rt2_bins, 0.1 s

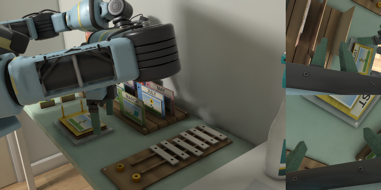R 400 -110 851, 1 1 -100, 73 68 1, 110. L 574 -16 959, -15 -52 -84, -97 -8 22, 24. Base. Camera 40 -853 1278, 52 76 -39, 81 -58 -5

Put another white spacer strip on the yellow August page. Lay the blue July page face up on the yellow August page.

0 130 115 129 128 129 143 0 132 113 123 128 118 125 200 128 128 128
